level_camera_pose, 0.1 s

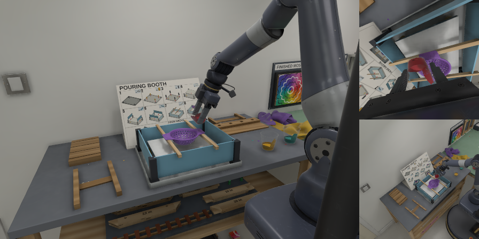R 63 282 816, -39 91 11, 22 21 -95, 57. Base. Camera 443, -1 34 94, 100 4 0
R516570454461591511522521405057 B500500500

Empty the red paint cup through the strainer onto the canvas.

R516571453474594520525526407055
